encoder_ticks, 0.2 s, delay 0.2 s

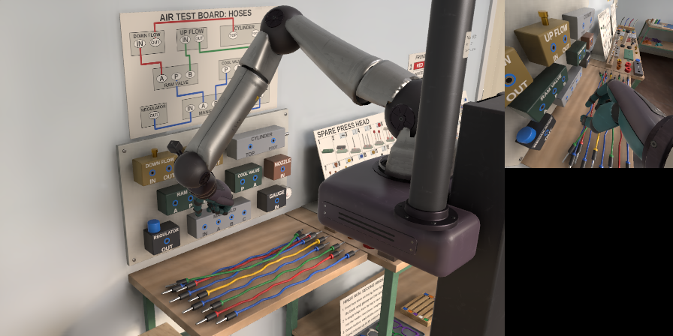R joints -1 71 38 97 80 -77 17, 557 111 1052, 51 0 -86, 0 -100 0, 9, tips 15 30 124, 16 64 126, 6 44 74, -10 40 66, -21 39 60. Torso joints 966. Base. Camera -405 790 1604, 71 -61 -35, -66 -75 0
2032,2852,2478,3151,2954,1170,2242,9,15,30,124,16,64,126,6,44,74,-10,40,66,-21,39,60,966,0,0,2048

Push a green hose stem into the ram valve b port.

2029,2869,2432,3192,2812,1245,2246,9,15,30,124,15,64,126,6,44,74,-10,40,65,-21,39,59,966,0,0,2048
